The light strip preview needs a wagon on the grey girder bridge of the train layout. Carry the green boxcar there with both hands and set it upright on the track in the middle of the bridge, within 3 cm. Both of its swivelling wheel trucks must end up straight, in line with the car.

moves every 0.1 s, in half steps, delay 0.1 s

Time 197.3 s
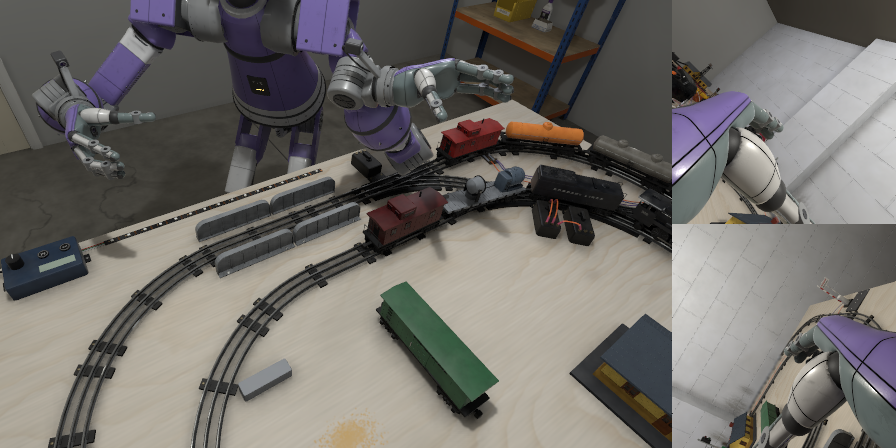C544 R424597400599496484484505401096t515488623i521606624m504606625r487607622e359641491 L555569397545494411415527455096t515512623i521394624m504394625r487393622e551635460

hold
L499500498
L497504489507502498500
L493510475516506494500
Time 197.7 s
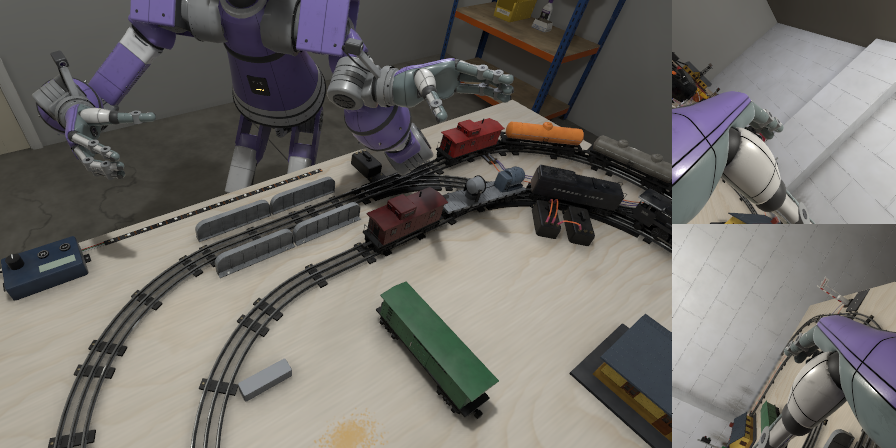C544 R424597400599496484484505401096t515488623i521606624m504606625r487607622e359641491 L555569396545495411415527456096t515512623i521394624m504394625r487393622e551635459

L484514460527508491500
L478522446537512488500
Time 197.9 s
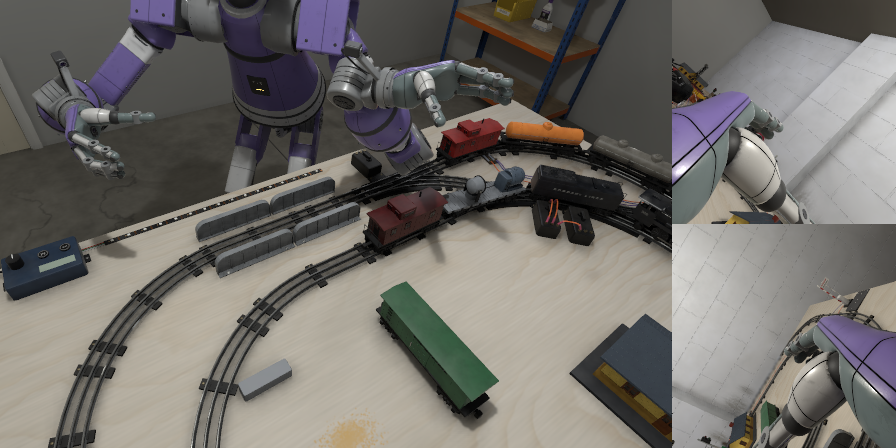C544 R424597400599496484484505401096t515488623i521606624m504606625r487607622e359641491 L554571393542501409414533460096t515512623i521394624m504394625r487393622e551634458

L471530433547516482500
L466540424557520477500
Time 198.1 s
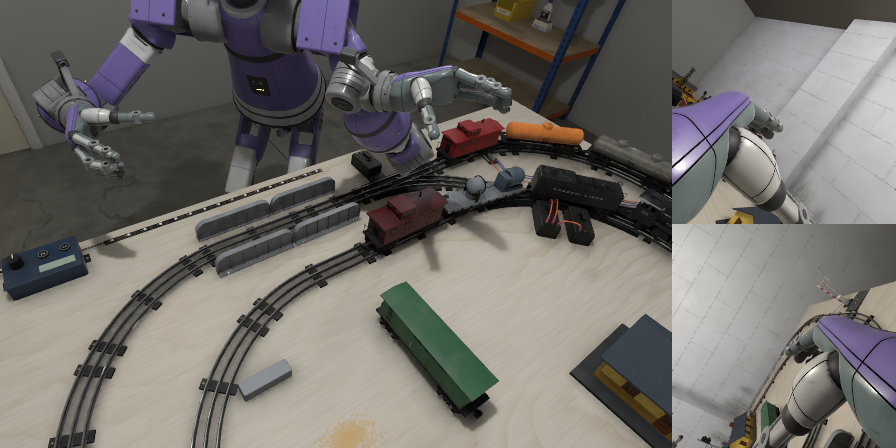C544 R424597400599496484484505401096t515488623i521606624m504606625r487607622e359641491 L551574387539512409415543470096t515512623i521394624m504394625r487393622e551633457

L463548419564524473500
L458560415572530469500
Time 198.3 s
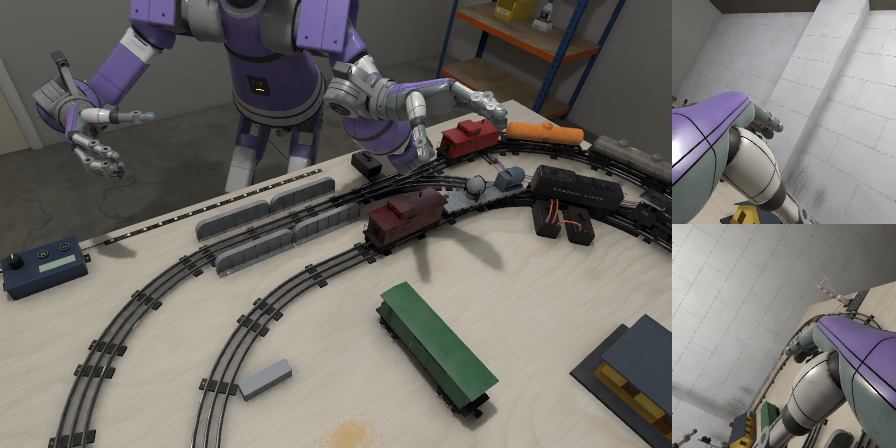C544 R424597400599496484484505401096t515488623i521606624m504606625r487607622e359641491 L547579378534529410418555486096t515512623i521394624m504394625r487393622e551631454

L455570418577534464500e510466480
L455576427578538460500e512462481
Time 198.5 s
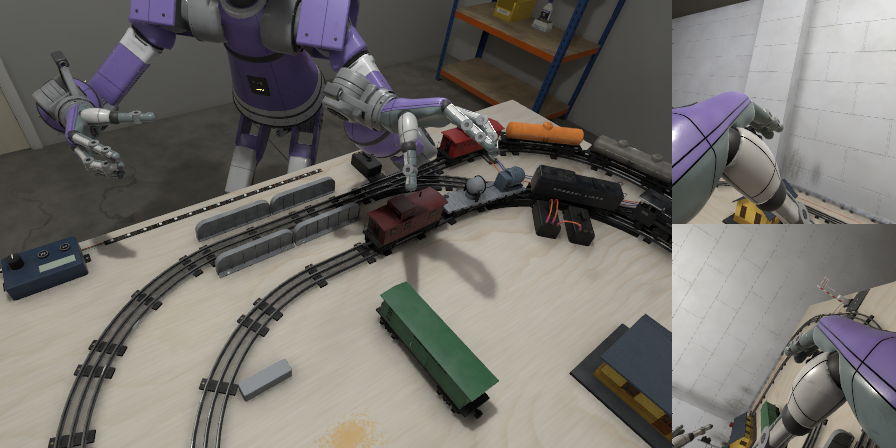C544 R424597400599496484484505401096t515488623i521606624m504606625r487607622e359641491 L543585371530544415423563505096t515512623i521394624m504394625r487393622e551629453

L457582433581542459500e508464479
L460584445581546459500e506462479
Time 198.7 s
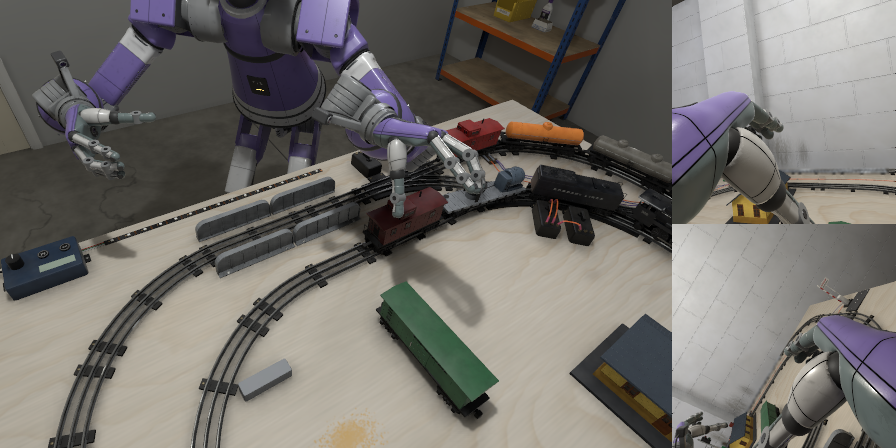C544 R424597400599496484484505401096t515488623i521606624m504606625r487607622e359641491 L537596362528567431439568541096t515512623i521394624m504394625r487393622e552624450

L465586455581552457500e510458480
L474582468576558460500e513456485
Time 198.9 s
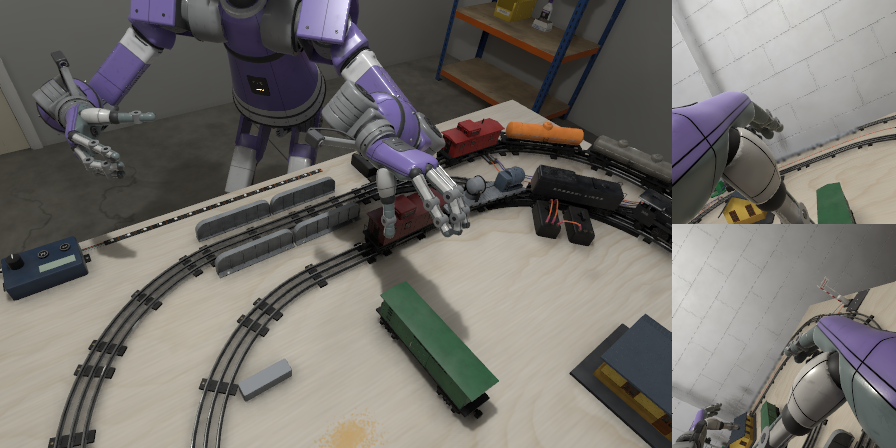C544 R424597400599496484484505401096t515488623i521606624m504606625r487607622e359641491 L533605357529581448458559569096t515512623i521394624m504394625r487393622e553619447

L481578478571562462500e512456487
L489566487563562468500e512456489
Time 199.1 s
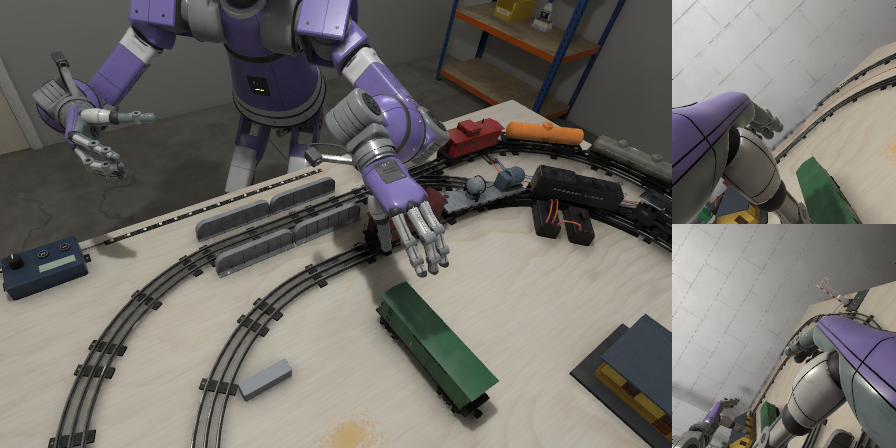C544 R424597400599496484484505401096t515488623i521606624m504606625r487607622e359641491 L531614355532588465483542589096t515512623i521394624m504394625r487393622e554615446

L496560493558564473500e511456491
L502546499549562481500e512458495
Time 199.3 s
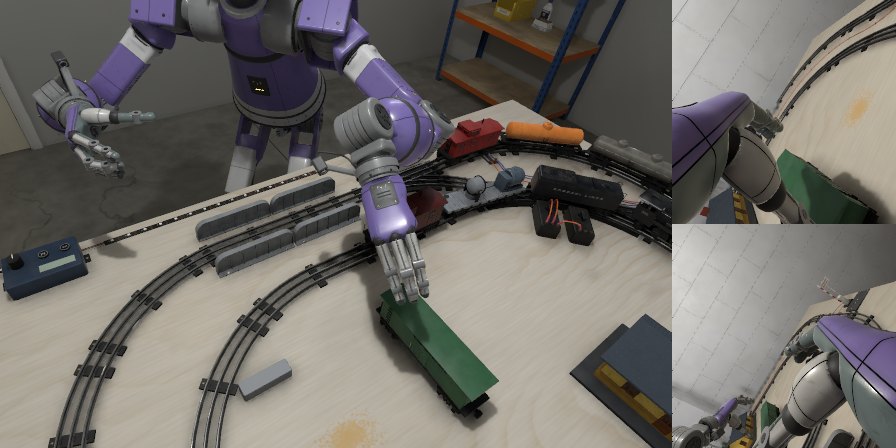C544 R424597400599496484484505401096t515488623i521606624m504606625r487607622e359641491 L530621354537590478508520598096t515512623i521394624m504394625r487393622e555610445

L508538502543562487500e513458498
L512526503535560495500e513462499
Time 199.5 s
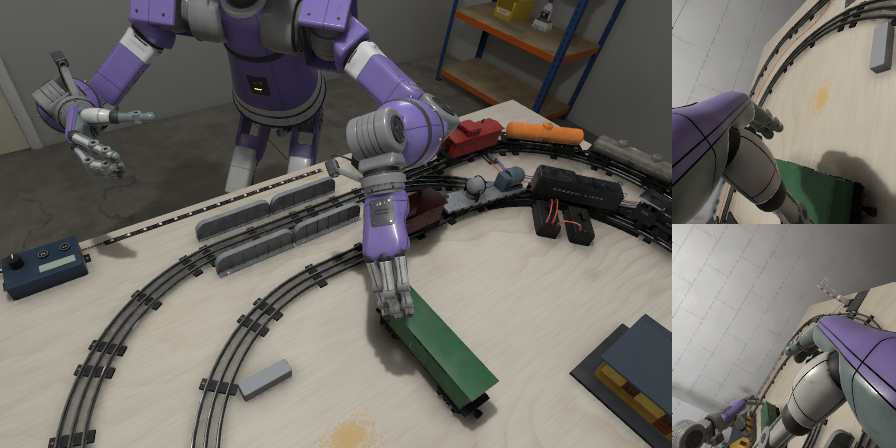C544 R424597400599496484484505401096t515488623i521606624m504606625r487607622e359641491 L531626354539591486531501595096t515512623i521394624m504394625r487393622e556605444

L514514502525556501500e512464501
L516504501515550504500e512464501
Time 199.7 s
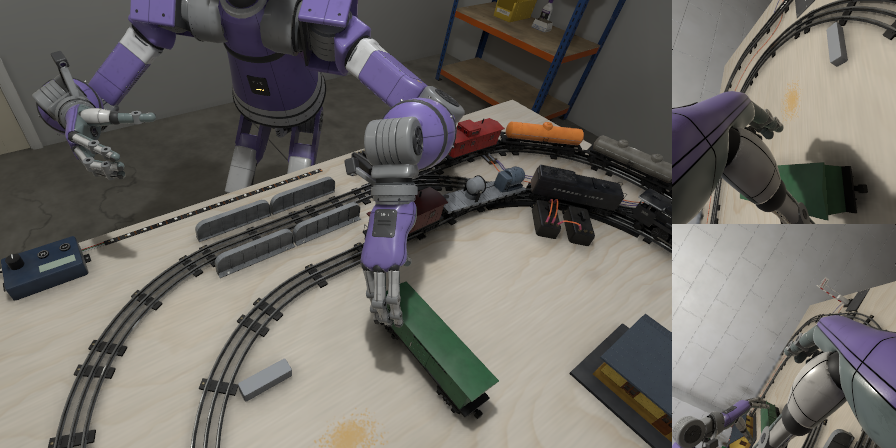C544 R424597400599496484484505401096t515488623i521606624m504606625r487607622e359641491 L532629355538592488551490586096t515512623i521394624m504394625r487393622e557602444

L520496497509544507500e512468503
L520490495502540509500e511472505
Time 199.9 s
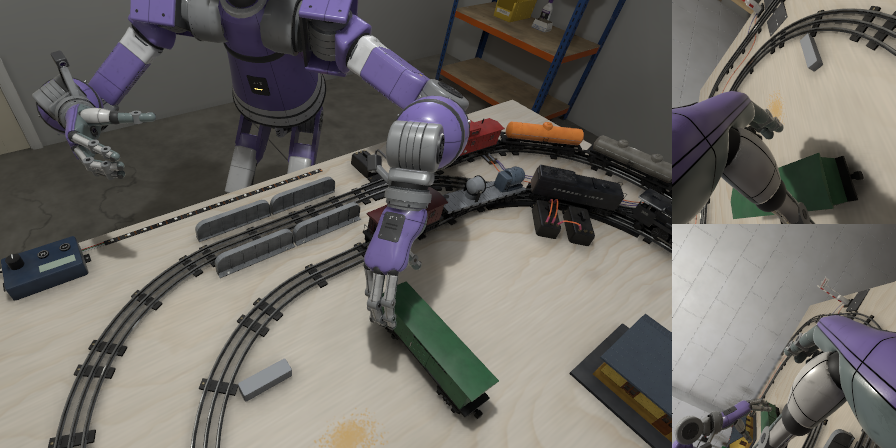C544 R424597400599496484484505401096t515488623i521606624m504606625r487607622e359641491 L534629354534593487565487575096t515512623i521394624m504394625r487393622e558598444

L520486495497534510500e510474503
L521482493495528509500e509474507
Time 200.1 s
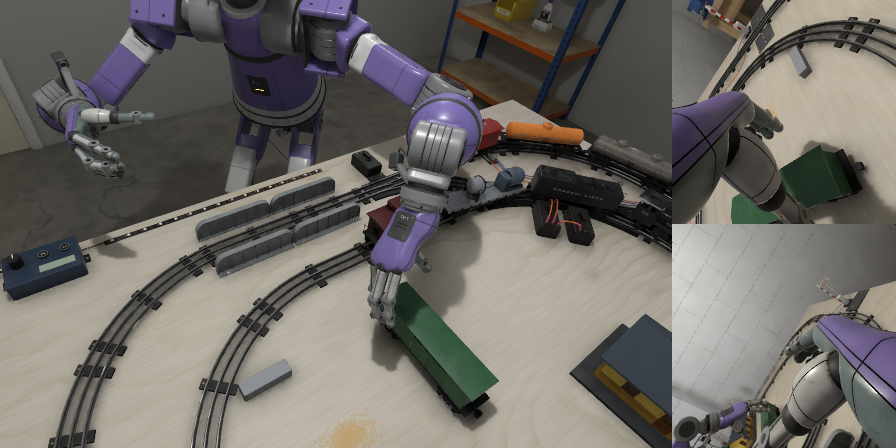C544 R424597400599496484484505401096t515488623i521606624m504606625r487607622e359641491 L535628354529594482576489565096t515512623i521394624m504394625r487393622e559595445

L519482493493522509500e505484504
L517482492491516508500e505488504
